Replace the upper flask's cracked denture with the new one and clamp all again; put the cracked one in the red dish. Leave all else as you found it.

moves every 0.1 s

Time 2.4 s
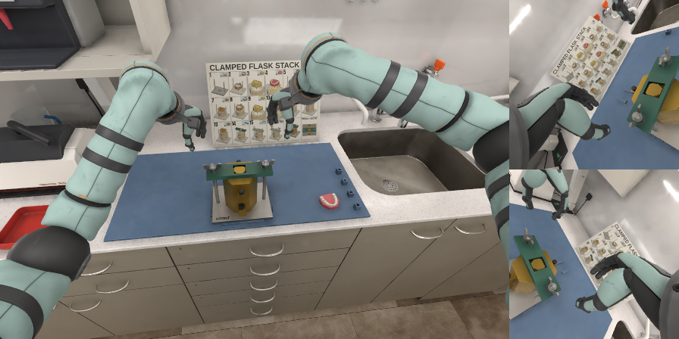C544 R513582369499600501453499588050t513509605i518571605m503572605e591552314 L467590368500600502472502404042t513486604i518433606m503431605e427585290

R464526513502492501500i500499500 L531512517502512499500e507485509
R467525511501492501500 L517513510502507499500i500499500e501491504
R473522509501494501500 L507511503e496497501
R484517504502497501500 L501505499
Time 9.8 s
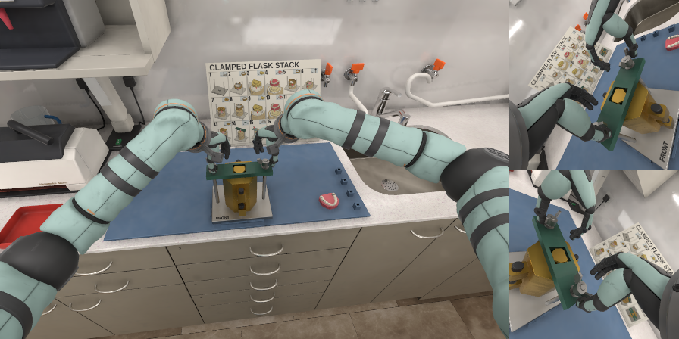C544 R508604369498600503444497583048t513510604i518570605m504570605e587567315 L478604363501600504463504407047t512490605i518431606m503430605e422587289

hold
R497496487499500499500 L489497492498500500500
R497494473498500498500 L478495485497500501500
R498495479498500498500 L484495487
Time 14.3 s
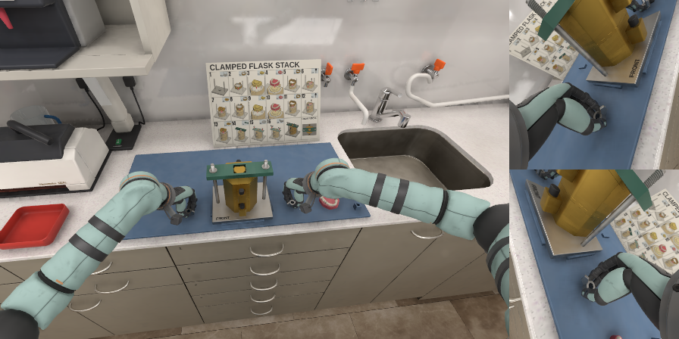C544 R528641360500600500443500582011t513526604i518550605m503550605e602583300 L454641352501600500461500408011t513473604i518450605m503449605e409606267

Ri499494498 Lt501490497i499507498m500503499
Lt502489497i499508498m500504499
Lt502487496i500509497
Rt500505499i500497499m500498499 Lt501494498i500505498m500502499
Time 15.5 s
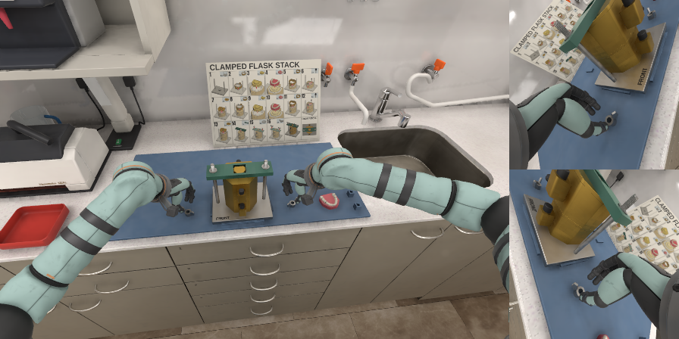C544 R528633360500600500443500582025t512519605i518557606m503557606e603577301 L453633352500600501462501407024t512479605i517443606m503443605e407603269

R494450499500502500500t500488500i500514500m500514500 L486453503500492500500
R493449499500503500500 L485451504500492500500
R492449499499503500500 L485450504500492500500m501500500
R487452500499505500500 L486453503500492500500
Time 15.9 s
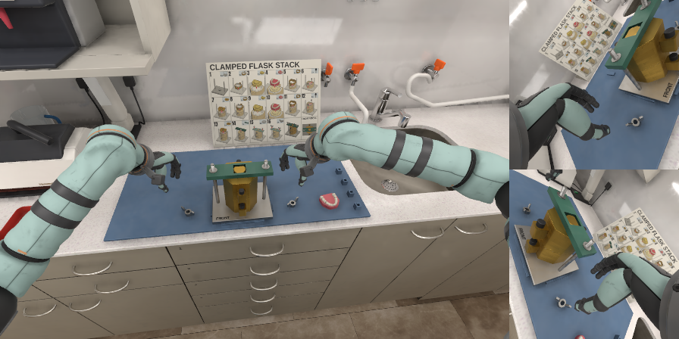C544 R525609360500600500447500585055t512506605i518573606m503573606e603566305 L447610354500600501475501403036t512485604i518437605m503436605e402594274

R477457500500508500500 L486455503500492500500
R466468500500512500500 L488463503500494500500
R458482501500516500500 L491474502500496500500
R454492501500517500500 L494484501499497500500
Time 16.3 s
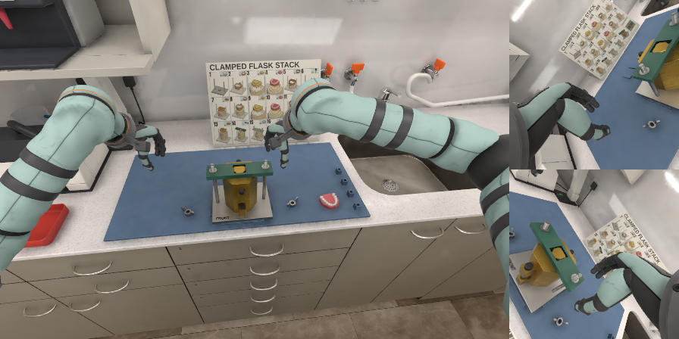C544 R514596361500600499460500592056t512505605i518573606m503573606e590559315 L442595356501600501483501401036t512485604i518437605m504437605e400584279

R453496501500517500500
R458504500501516500500
R467516499501513500500
R479523499501508500500 L501498498
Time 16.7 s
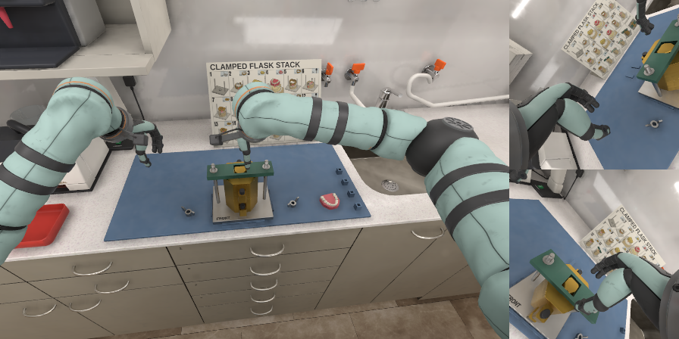C544 R494598362500600499486501599056t512505605i518573606m503573606e570559322 L442593356501600500485500401036t512485604i518437605m504437605e400583279

R492523498
R500520498
R502515499
R501509499
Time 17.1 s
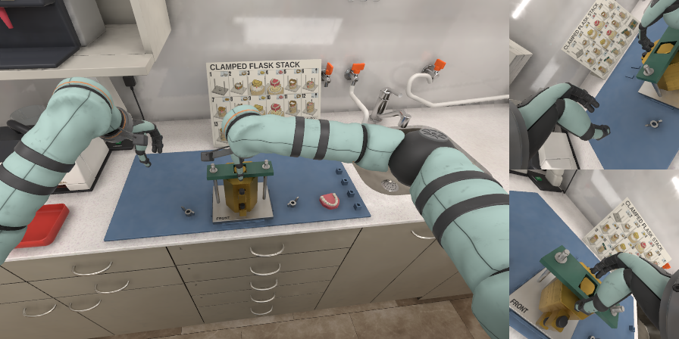C544 R491607362500600500488500599056t512505605i518573606m503573606e567564321 L441593356500600500485500401036t512485604i518437605m504437605e400583279

hold
hold
R501499499
hold
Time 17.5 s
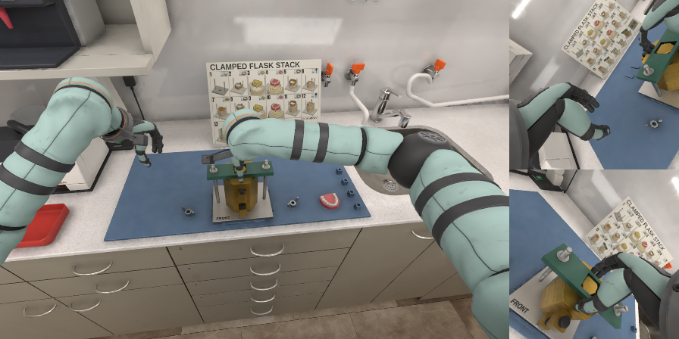C544 R491608362500600500488500599056t512505605i518573606m503573606e567565321 L441593356500600500485500401036t512485604i518437605m504437605e400583279

hold
Rm501500500
R502499500m501500500 L502498499
Rm501500499
Rm500500499
L501499499
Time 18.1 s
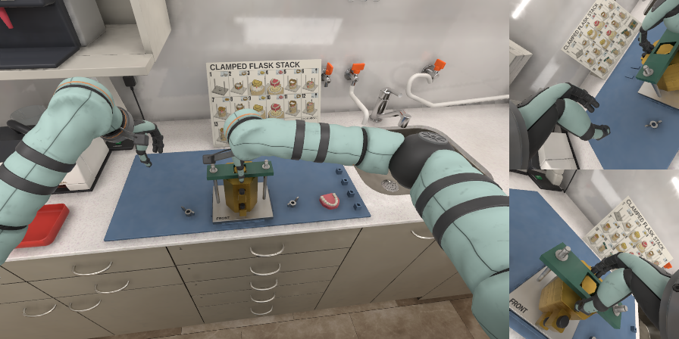C544 R492608362500600500488500599055t512505605i518573606m504573605e568565321 L442593356500600500485500401036t512485604i518437605m504437605e400583279

hold
Rm499500501
L500498499t501503501i500496501m500503499
Lt500510501i498488501m500516490
Lt500519500i496480500m501523476
Lt500522498i495479498m501523463
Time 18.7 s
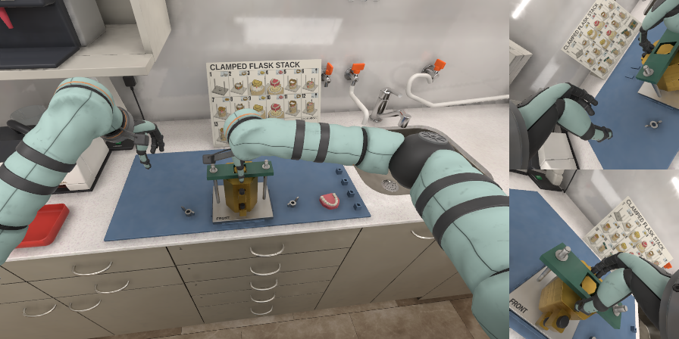C544 R491608362500600500488500599055t512505605i518573606m503573605e568565321 L442593356500600500485500401040t512490605i517429607m504446600e400583280

Li497485497m502511470
Lm501505483
Lm500502494
Rm501500500 Lm500501496
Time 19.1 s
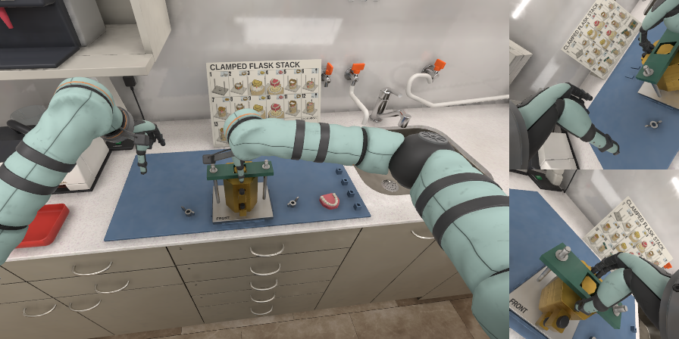C544 R491608362500600500488500599055t512505605i518573606m503573605e568565321 L442593356500600500485500401060t512509603i513411604m505463566e400583280

Rt500502500i500499500m500497500 Lt501493501i500503501
Rt500507500i500493500m500491500 Lt501490498i500508501
Rt500511500i500490500m500488500 Lt500486493i500511497
Rt500511500i500490500m500488500 Lt500487487i500511492
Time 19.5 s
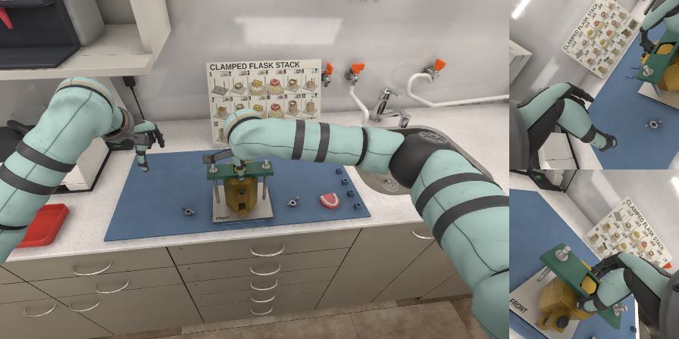C544 R491608362500600500488500599045t512510605i518568606m503567606e568565321 L442593356500600500485500401046t513500602i513419605m505464563e400583280

Rt500510500i500488500m500496500 Lt500490488i500512486
Rt501503499i500497499m500498499 Lt500490492i500510489
Rt502515497i500491498m500495498 Lt499496497i500510494
Rt502525493i499484496m500491497 Lt500496499i500503498
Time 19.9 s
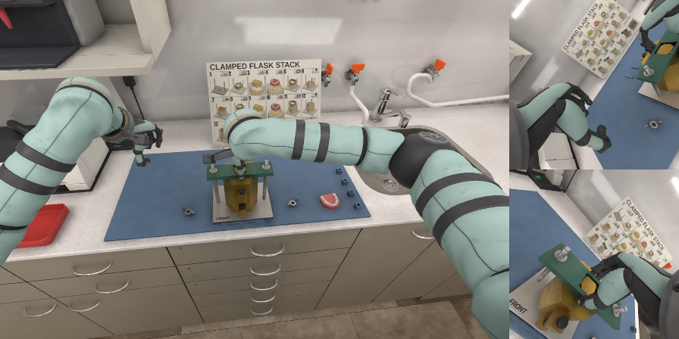C544 R492608362500600500488500599040t512513605i518565606m503566606e568565321 L442593356500600500485500401027t513488591i513433592m505464563e400583279

R501499498t502528492i499482495m500489497
Rt502529492i499480495m500487497 Lt501495499i501504499m500500499
Lt500499500i500502500
Lt500497500i500504500
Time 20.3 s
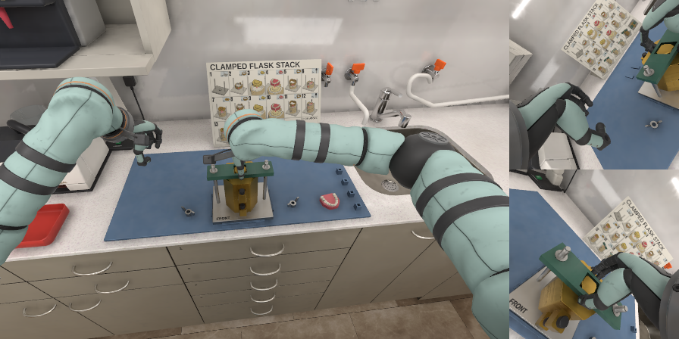C544 R492608362500600500488500599038t512514604i517565605m503565605e568565321 L442593356501600500485500401022t513484590i514437591m505464562e401583279

Ri500480495 Lt500492499i501508498m500500498
R501498498 Lt500501500i500501500m500500501
R501497498 Lt500502500i499497501m500500501
R501496498
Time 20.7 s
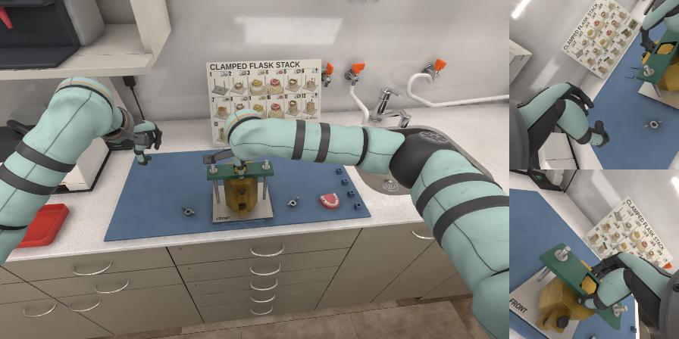C544 R492608362500600500488500599038t512514605i518565605m503565605e568565321 L442593356500600500485500401019t513483590i514439591m505464562e400583279

R501495498
R500493498 Li500499500
R500491498
R500489498
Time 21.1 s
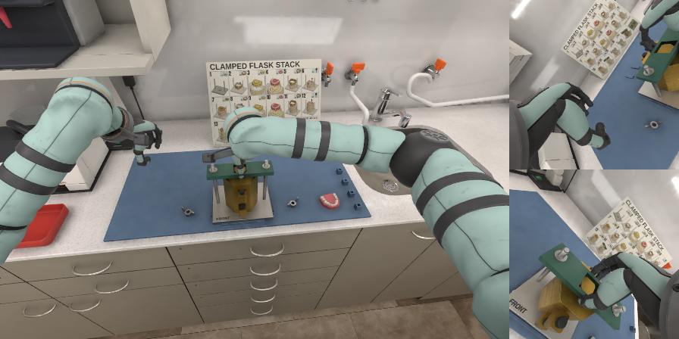C544 R492607361500600500488500599038t512514605i518564605m503565606e568564321 L442593356500600500485500401022t513485590i513436592m505464562e400583279

R500488498
R500486498
R501485498
R501486498
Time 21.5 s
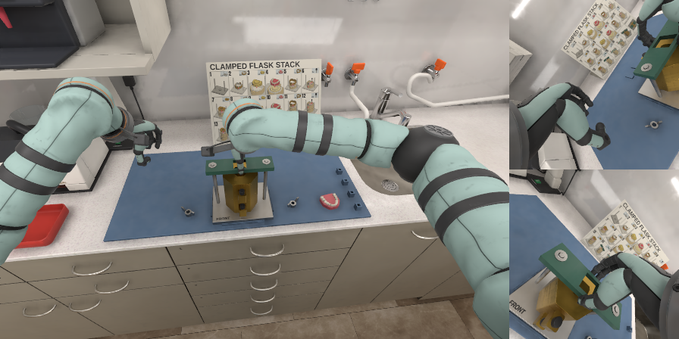C544 R492603361500600500488500599038t512514605i518564605m503565606e568562321 L442593356500600500485500401022t513485590i513436592m505464562e400583279

R500487499
R500486498
R502485499 L502498498
R507485502 L509499499501499500500
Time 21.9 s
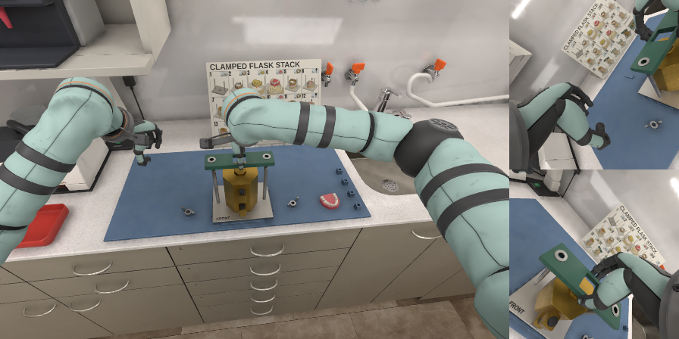C544 R492598362500600500488500599038t512514605i518564605m503565606e568559322 L442593356500600500485500401022t513485590i513436592m505464562e400583279

R514486506 L518499501501497500500e514502508
R527490514 L531499502500495500500e522501513
R540495521 L542500503500494501500e528498517
R547497523 L548500503500493501500e533497518
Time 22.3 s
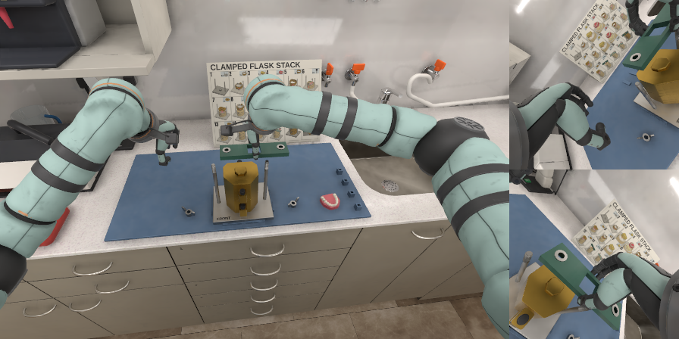C544 R503595368500600500488500599038t512514605i518564605m503564606e577558320 L455593358500600500492501400022t513485590i513436592m505464562e409583284

R549497524 L550500503500493500500
R548497524 L551500503500493500500
R546499524 L549500503501493500500
R541510522 L548502503501493499500e536487513
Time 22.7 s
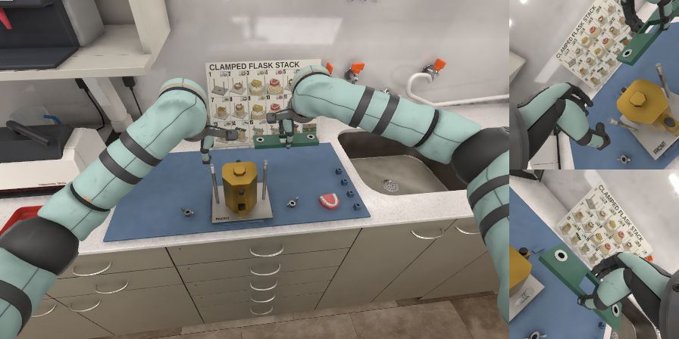C544 R524596380500600500488500599038t512514605i518564605m503564606e589559315 L477594360499600500503500400022t513485590i513436592m505464562e425581291

R535523518 L545507502501493499500e532484511
R525536512 L530520501e522496504
R514545506 L514532500501498500500
R507549503 L503531498
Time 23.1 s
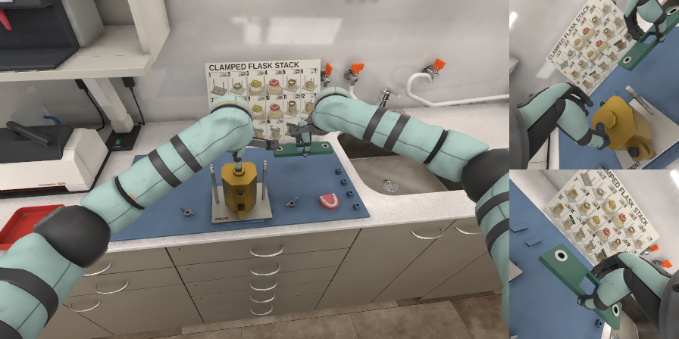C544 R535610386500600500488500599038t512514605i518564605m503564606e593567311 L490602361499600500510500401022t513485590i513436592m505464562e435579294

R505549502 L499523498500500499500
R503548500 L498516498
R501544499 L498511498
R499533498 L499505498
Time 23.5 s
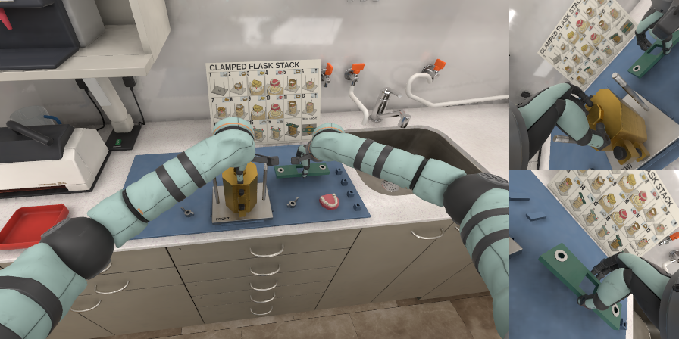C544 R539635388500600500488500599038t512514605i518564605m503564606e591578309 L491612361500600500511500401022t513485590i513436591m505464562e436583292

R498521497
R498509497
hold
R498497498
hold
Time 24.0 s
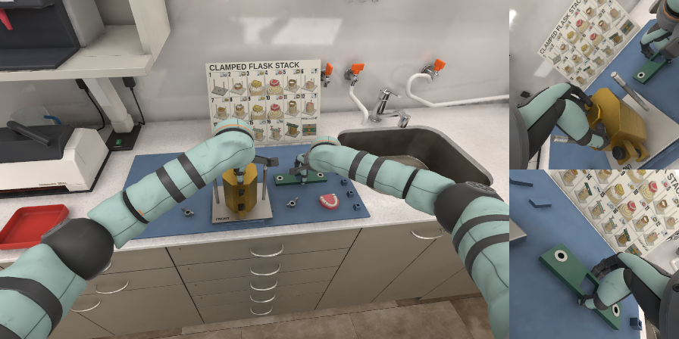C544 R538642388500600500488500599038t512514605i518564605m503564606e589581309 L491613362500600501511501401022t513485590i513436591m505464562e435583292

Li500500501
hold
R499498499t501515497i499490498m501494498 Lt501495500i501505501
Rt501500500i500499500m500499500 Lt501490500i501511501
Rt500499500i500501500m500501500 Lt501489500i501512500
Rt500499500i500502500m500502500 Lt501491500i501510500
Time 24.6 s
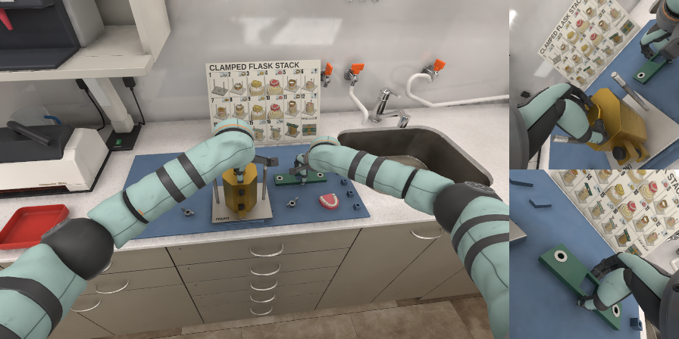C544 R538642388500600500488500599041t512511605i518565605m503565606e589581309 L491613362500600501511501401014t514479591i514442592m505464562e435583292

Rt500499500i500502500m500503500 Lt500501499i501502499
Rt500498500i500503500m500503500 Lt500495497i501508496m500500498
Rt501492500i500508500m500507500 Lt501489494i503514492m500500497
Rt501488500i500513500m500512500 Lt501487495
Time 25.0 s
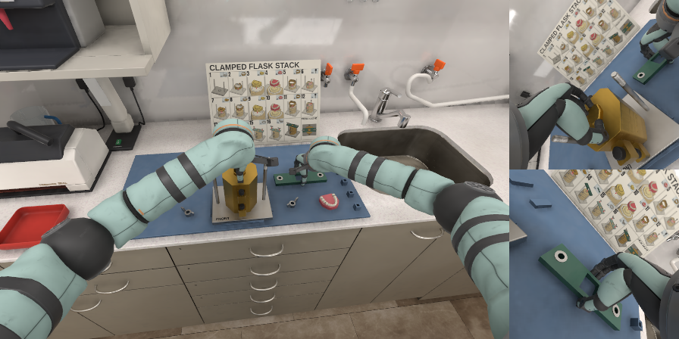C544 R538642388500600500488500599048t512509605i518569605m503569606e589581309 L491613362500600501511501401014t514479590i514443591m505464561e436583292

Rm500513500 Lt502485494i503516493m500500497
Rt500494500i500506500m500508500 Lt501485494m500500497
hold
Rm500499500 Lm500500497
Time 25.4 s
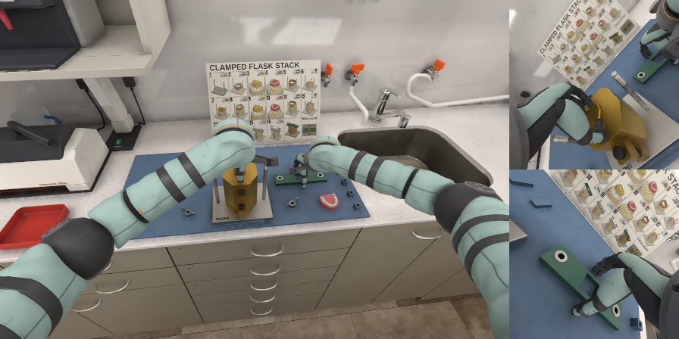C544 R538642388500600500488500599069t513499605i518579606m503580606e589581309 L491613362500600501511501401014t514479590i515443591m505464557e436583292

R499493498t500501500
R499483498 L500499498
R502478496500495500500 L500498498m500500498
R506479491500489500500 L500497498
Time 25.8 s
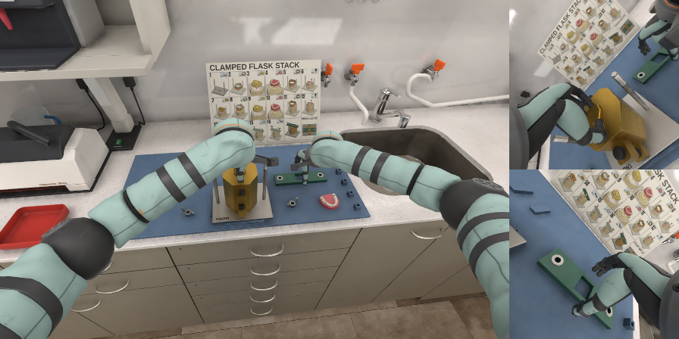C544 R539636387500600500485500599067t513500605i518579606m503579606e591579309 L491613362500600500511500401014t514479590i515443591m505464555e436583292

R508483487500485500500 L500495498
R509489485500482500500 L500492497m500499498
R510494484500481501500 L499486497
R510495484500481501500 L499480498
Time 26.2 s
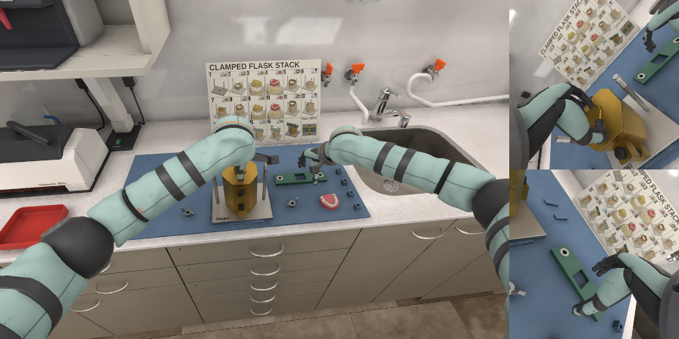C544 R542632382500600500464500593067t513500605i518579606m503579606e600574304 L491611361500600500511500401014t514479591i515443592m505463553e436582292

R510495484500481500500 L497474498
R509496484500482500500 L495466499
R509496485500482501500 L483469504
R510496485499481500500 L466482510
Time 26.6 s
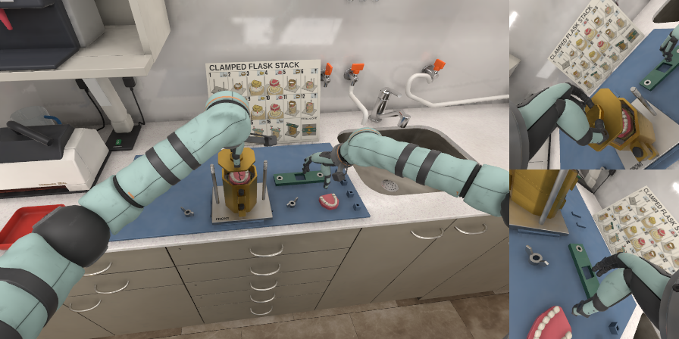C544 R547631376500600501439499579067t513500605i518579606m503579606e606571300 L490600362500600501510501401014t514479591i515443592m505463553e434578294

R509496485500481500500 L454493513
R508496485500482501500 L450497514
R509496485500482500500 L451499513e473496496
R511496484500481500500 L453503513e475497495
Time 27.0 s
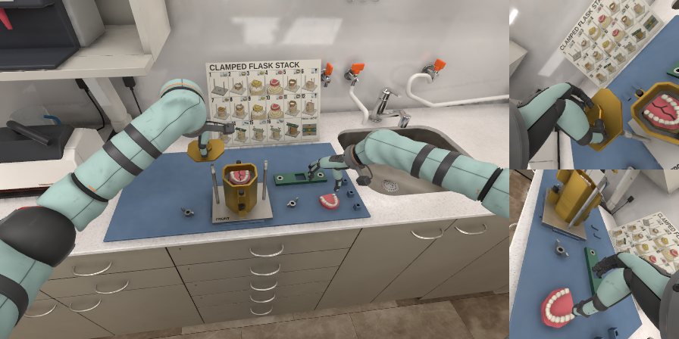C544 R552629369499600501417499556067t513500605i518579606m503579606e611571296 L467598369500600500511500401014t514479591i515443592m505463553e422577292

R511498485499482500500 L457512512e480503493
R510500486499483500500 L463524510e485509491
R507504488500486500500 L470534508e491513491
R504511492500491500500 L476541505e495515491
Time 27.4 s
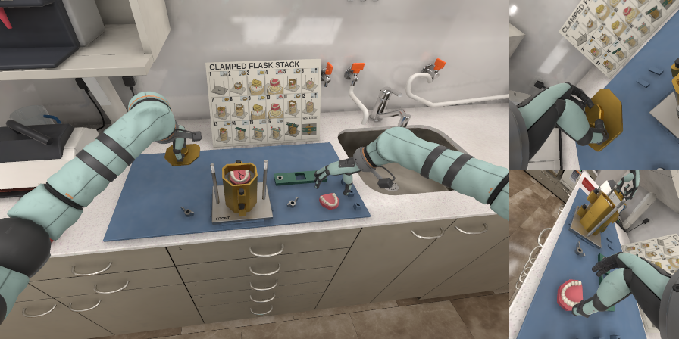C544 R556629364499600501406499535067t513500605i518579606m503579606e612572294 L452607374500600500511500401014t514479591i515443592m505463553e415580289

R501510496 L480544504e498515492
R500504497500499500500 L481545504501499500500e501514493
L485544502e504513495
L492542500
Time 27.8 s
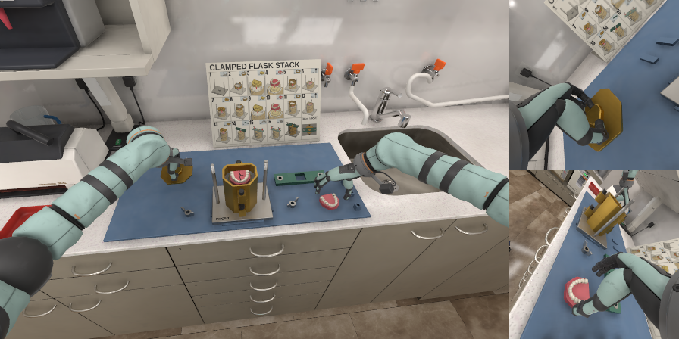C544 R557633363498600501404498529067t513500605i518579606m503579606e612574294 L443628377500600500511500401014t514479591i515443592m505463553e414587285

L497535498
L500524498
L501513498
hold
